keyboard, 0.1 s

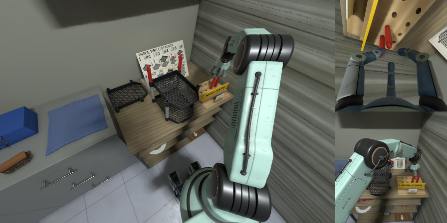R 360 514 696, 9 94 34, -51 -25 82, 35, tips 0 -25 147, 22 13 147, -22 13 147. Base. Camera 691, 0 82 57, 100 0 0

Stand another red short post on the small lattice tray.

> f4
